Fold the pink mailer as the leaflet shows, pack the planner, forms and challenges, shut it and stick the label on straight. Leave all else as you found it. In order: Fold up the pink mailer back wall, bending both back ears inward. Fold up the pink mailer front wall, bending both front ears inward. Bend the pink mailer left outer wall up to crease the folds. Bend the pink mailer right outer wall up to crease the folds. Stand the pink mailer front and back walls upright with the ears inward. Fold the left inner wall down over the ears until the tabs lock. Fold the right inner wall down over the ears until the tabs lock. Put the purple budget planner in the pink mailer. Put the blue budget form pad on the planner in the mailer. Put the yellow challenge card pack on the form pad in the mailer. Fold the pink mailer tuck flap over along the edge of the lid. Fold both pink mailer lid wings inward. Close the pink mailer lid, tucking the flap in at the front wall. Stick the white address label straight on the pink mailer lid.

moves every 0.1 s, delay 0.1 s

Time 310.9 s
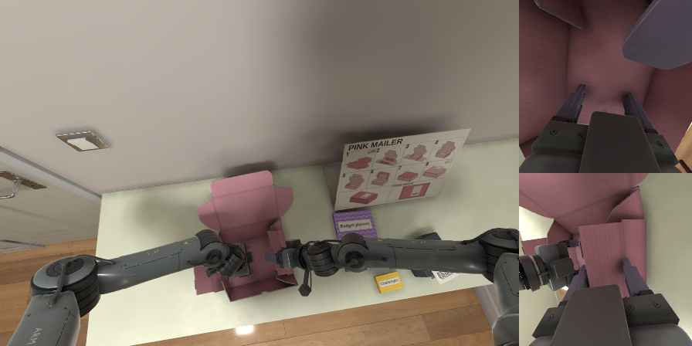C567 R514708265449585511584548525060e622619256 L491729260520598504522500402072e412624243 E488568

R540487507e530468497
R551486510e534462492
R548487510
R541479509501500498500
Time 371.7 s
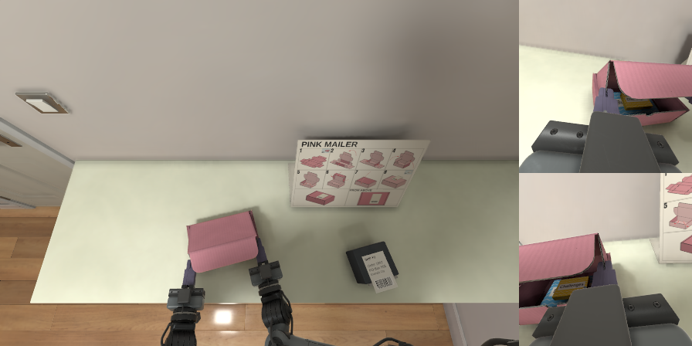C567 R498703275473514595596503527002e574648202 L447698258507536593599508490002e392621162 E488568

L472490514477530516500
R502499502 L492490521481531512500
L499495516488521507500
L499498507
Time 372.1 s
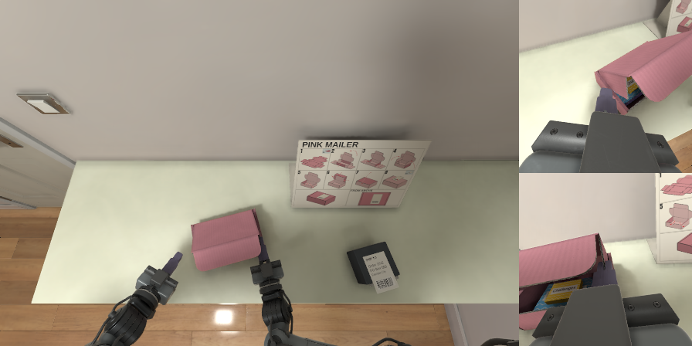C567 R501703276477513596597502523002e574648202 L440693265534564569582516445000e373601176 E488568

hold
hold
hold
R500500500500500500500 L499499504498503501500
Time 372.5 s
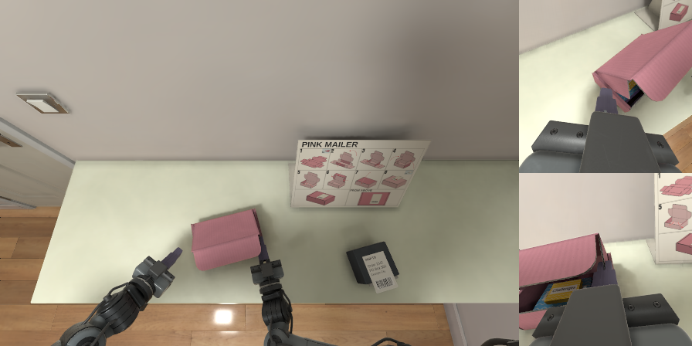C567 R501703277477513597597502523002e574648202 L440693265535566566580515442000e373601176 E488568

L498498509496507503500
L501496518492515505500
L506496524488523506500
L510496527487526506500
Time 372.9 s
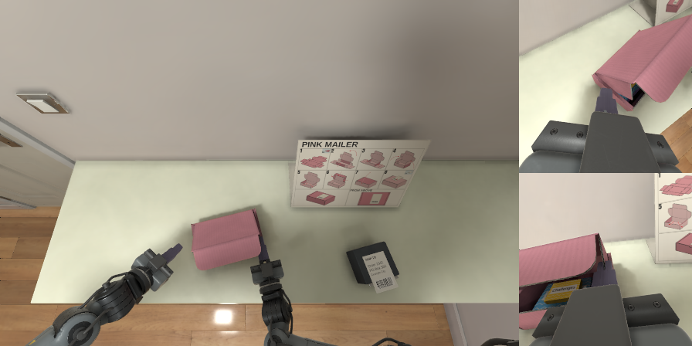C567 R501703276477513596597501523002e574648202 L440692271542574553568514428000e371602185 E488568

L521498526489524504500
L533502525491522502500
L544506522494519500500
L547508518496516499500
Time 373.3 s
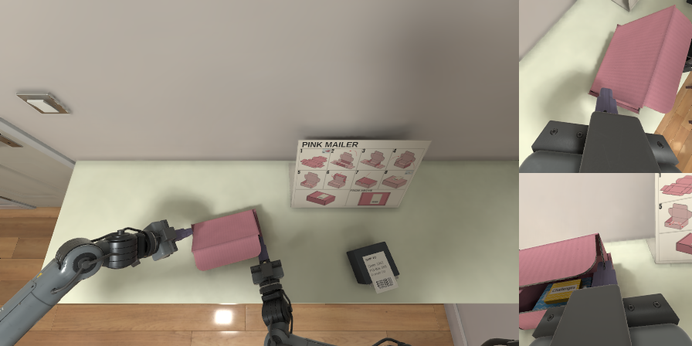C567 R501703276477513596597501523002e574648202 L451692282552582525538504408000e380615206 E488568

L544510512497513499500
L537509508498509500500
L527509501499504500500
L518508497
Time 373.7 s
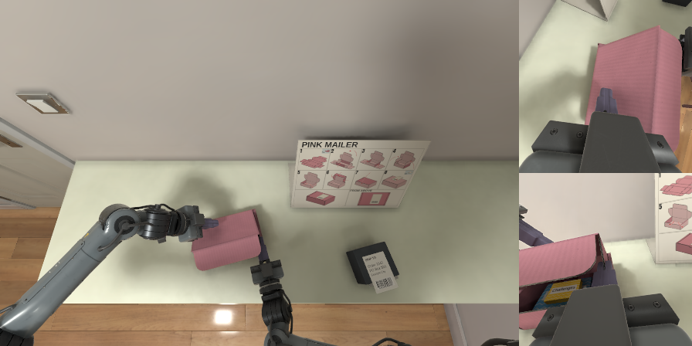C567 R501703276477513596597501523002e574648202 L469697287556582513522500402000e390622219 E488568

L509505497
hold
hold
R499499500501500501522
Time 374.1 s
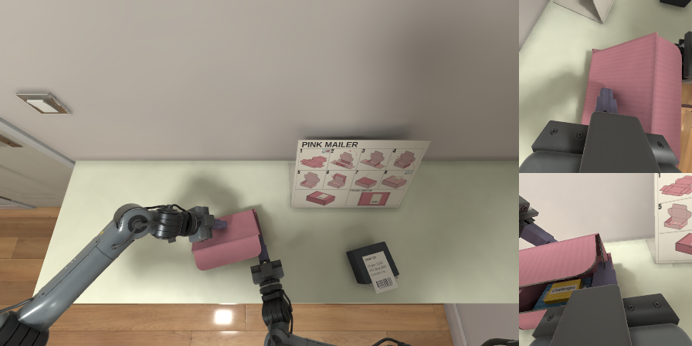C567 R501703276477513596597501523002e574648202 L473698286556582513522500402000e391623219 E488568

hold
hold
L500500500
hold
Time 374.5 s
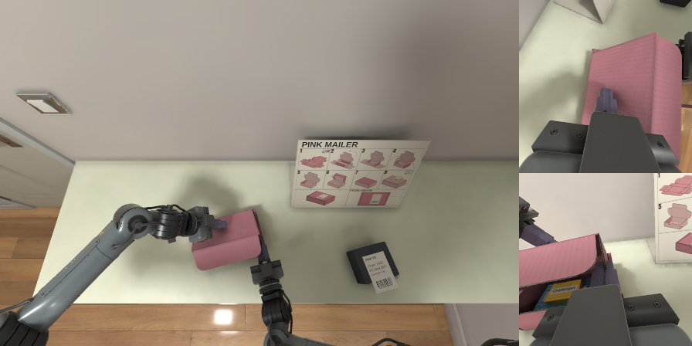C567 R501703277478513597597502522013e574648202 L473698286556582513522500402000e391623219 E488568

hold
R501500499500500499477
R506497487500498497500
R512494472500495494500e526493483
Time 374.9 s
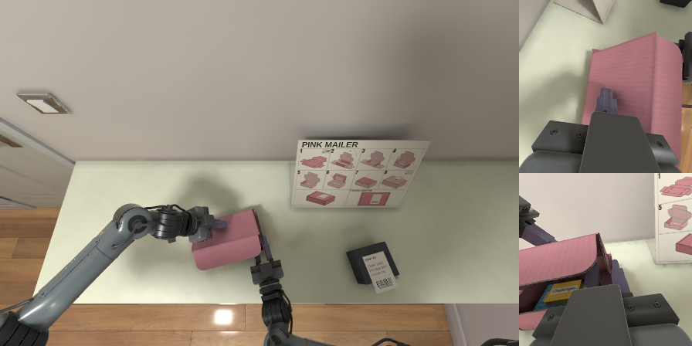C567 R502703274476513596597500524024e576648201 L473698286556582513522500402000e391623219 E488568

R516491470501488489500e546490490
R516488477501480484500
R510483485503477481500
R500479488506477480500
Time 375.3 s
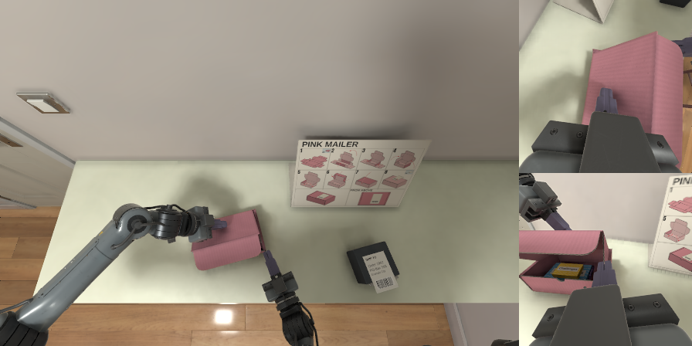C567 R508697264456519588585478547000e600642203 L473698286556582513522500403000e391623219 E488568

R489477490508477481500
R483476493509478481500
R472483494506485487500
R460492494503494495500
